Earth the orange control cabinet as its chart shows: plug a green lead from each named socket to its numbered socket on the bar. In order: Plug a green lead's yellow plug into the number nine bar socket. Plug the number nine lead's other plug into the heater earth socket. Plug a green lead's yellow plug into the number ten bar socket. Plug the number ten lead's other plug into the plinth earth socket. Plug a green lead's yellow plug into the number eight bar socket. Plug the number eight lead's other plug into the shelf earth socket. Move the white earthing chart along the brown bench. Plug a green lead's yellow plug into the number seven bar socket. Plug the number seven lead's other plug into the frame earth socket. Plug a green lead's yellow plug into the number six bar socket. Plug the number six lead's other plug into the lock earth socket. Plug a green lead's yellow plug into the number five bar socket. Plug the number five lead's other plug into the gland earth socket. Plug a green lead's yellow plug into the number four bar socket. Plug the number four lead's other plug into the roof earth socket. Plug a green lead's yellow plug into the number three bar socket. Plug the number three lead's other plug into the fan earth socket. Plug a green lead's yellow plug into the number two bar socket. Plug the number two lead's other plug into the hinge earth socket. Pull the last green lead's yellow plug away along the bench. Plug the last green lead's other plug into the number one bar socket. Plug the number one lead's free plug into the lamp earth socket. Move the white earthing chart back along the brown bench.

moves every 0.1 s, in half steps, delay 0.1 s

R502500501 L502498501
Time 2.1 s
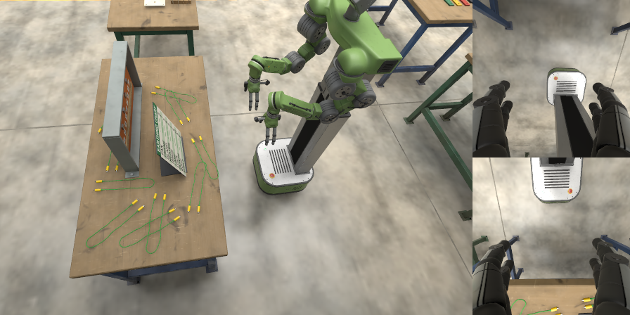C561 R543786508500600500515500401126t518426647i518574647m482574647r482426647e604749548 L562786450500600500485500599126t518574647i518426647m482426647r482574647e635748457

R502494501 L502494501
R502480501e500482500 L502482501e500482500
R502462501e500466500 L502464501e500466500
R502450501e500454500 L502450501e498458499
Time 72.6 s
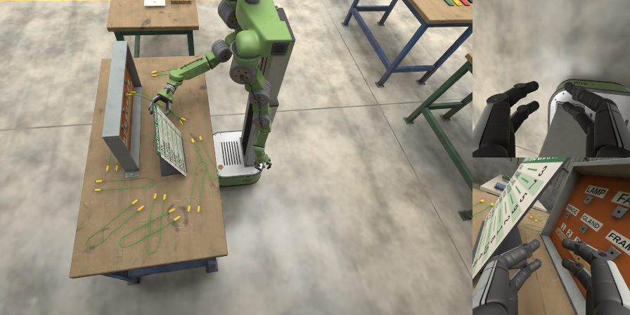C561 R414789477479524405410457509033t518475646i518525646m482525647r482475647e496751565 L580910461528596492405527487040t518528647i518472647m482472647r482528647e555773467

R543538540523444477500
R551542545526444471500
R557544546528446467500
R560540538528452467500e445498487
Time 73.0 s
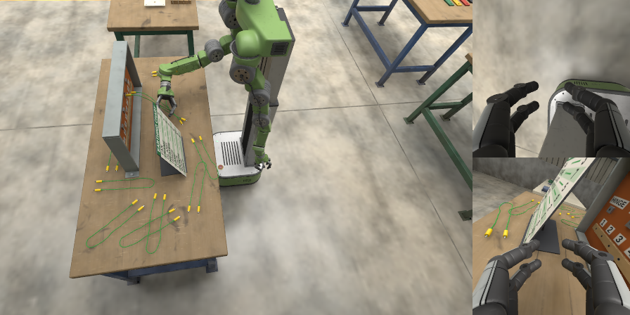C561 R426798486521541411408478468033t518475646i518525646m482525647r482475647e484749563 L580910461528596492405527487040t518528647i518472647m482472647r482528647e554773467

R561536530526458467500e456508484
R550526521520468472500e466510485 Le496500501
R537516513515478480500e476508487
R520508505507486489500e485502492
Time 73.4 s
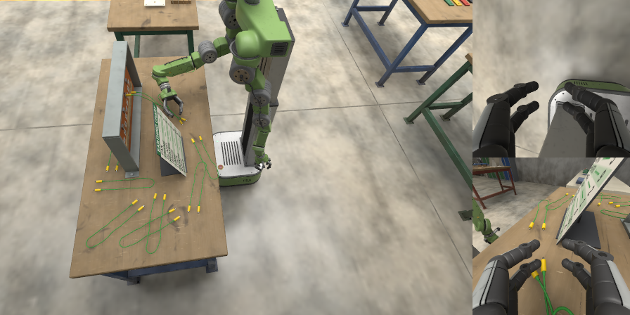C561 R435803489544545423414498450033t518475646i518525646m482525647r482475647e477751560 L580910461528596492405527487040t518528647i518472647m482472647r482528647e554773467

R508504501502494496500e493500495
Re498500500
hold
R502500502500498500500t500502500i500498500m500497500r500503500
R503506504500492500500t500505500i500496500m500495500r500506500
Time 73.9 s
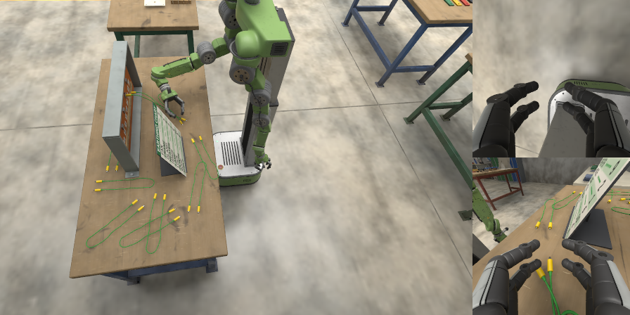C561 R437804489547545424415500447033t518475646i518525646m482525647r482475647e476751560 L580910461528596492405527487040t518528647i518472647m482472647r482528647e554773467

R505516505500486500500i500496500m500495500
R507522507500482500500t500501500i500499500m500499500r500501500e475506489
R507526507500480500500t500506498i500490497m500489496r500511496e475512489
R507530507502482502500t500501500i500499500m500499500r500501500e477514489 Le494500501
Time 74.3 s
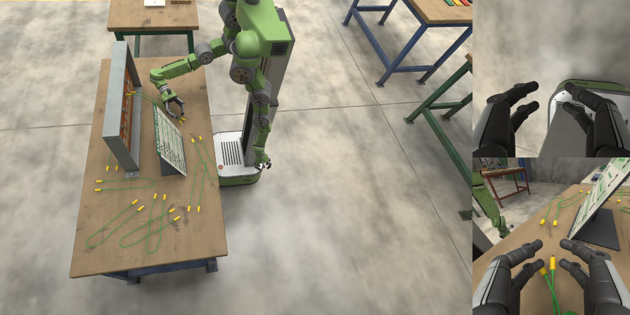C561 R438808491556545431422500437023t518480646i518520646m482519646r482482646e471752558 L580910461528596492405527487040t518528647i518472647m482472647r482528647e555773467

R507530505502486502500t500504499i500494499m500493498r500507498
R505526505500490500500t500498502i500502502m500504502r500496502
R504522502500494500500t500499501i500502501m500503501
R502518502e498514498
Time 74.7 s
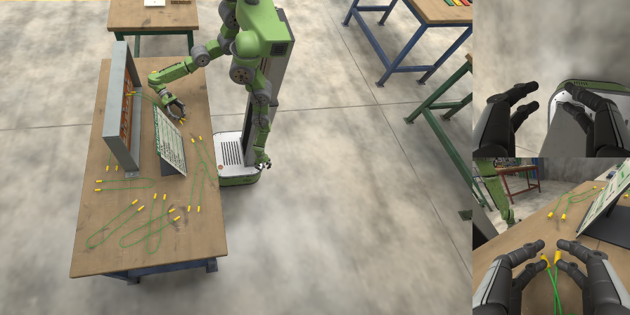C561 R439813492562545435427500431019t518482647i518517646m482516646r482484646e467754556 L580910461528596492405527487040t518528647i518472647m482472647r482528647e554773467

R502512500r500498500e502518500 Le502500498
R496506498
R493500493
R495500495
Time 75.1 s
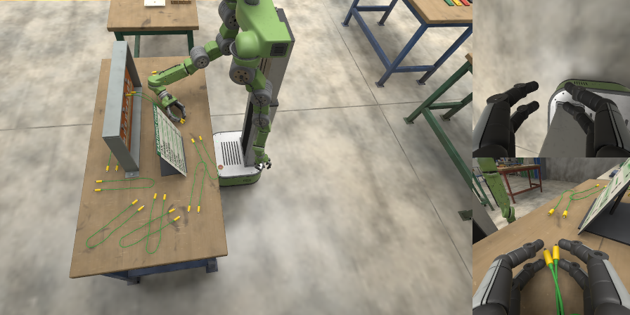C561 R439816491562546436428500431022t518481647i518519646m482519646r482481647e466755555 L580910461528596492405527487040t518528647i518472647m482472647r482528647e554773467

R498500498
hold
hold
hold
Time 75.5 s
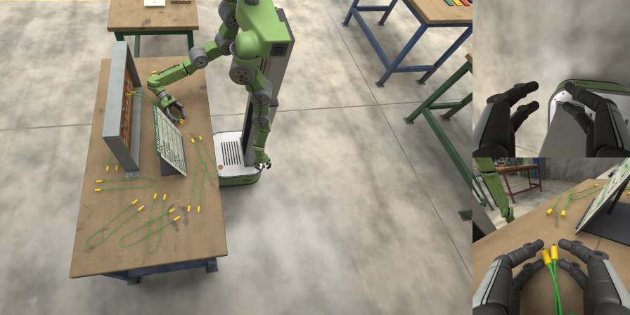C561 R438816490562546436428500431022t518481647i518519646m482519646r482481647e466755555 L580910461528596492405527487040t518528647i518472647m482472647r482528647e554773467

R499500496500480500500
R497500492500464500500
R497500494500474500500
R498500498500490500500
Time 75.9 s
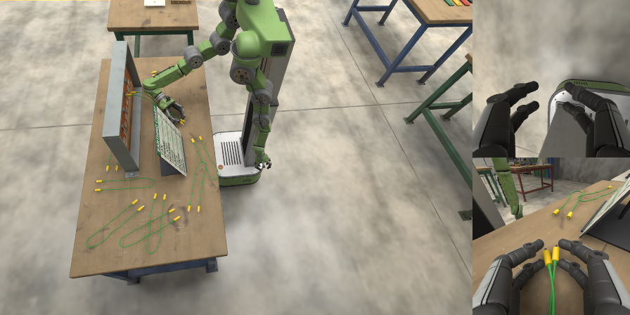C561 R438816489571545447440500420022t518481647i518519646m482519646r482481646e456751549 L580910461528596492405527487040t518528647i518472647m482472647r482528647e554773467

hold
hold
Rm500499500r500502500e510514503 Le498500500
Rm500484494r500516494
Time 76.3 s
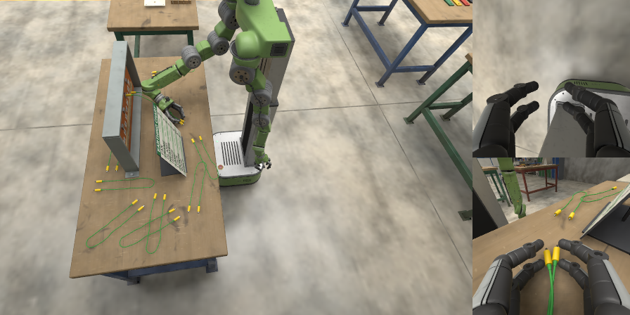C561 R438816490572545447441500419022t518481647i518519646m482519646r482481646e456752549 L580910461528596492405527487040t518528647i518472647m482472647r482528647e554773467

Rm500484495
Rm500488496r500512496
hold
Rm500489496
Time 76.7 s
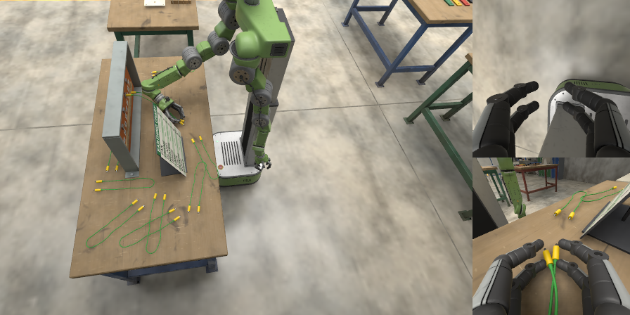C561 R438816490572545447441500419022t518481647i518519646m482515646r482485645e456752549 L580910461528596492405527487040t518528647i518472647m482472647r482528647e554773467

Rr499511496
Rr499511496
Rr499511496
Rr499511496
Rr499511496
Rr499511496
Rr499511496
Rr499511496
Rr499511496
R502498500r499511496
Rr499511496
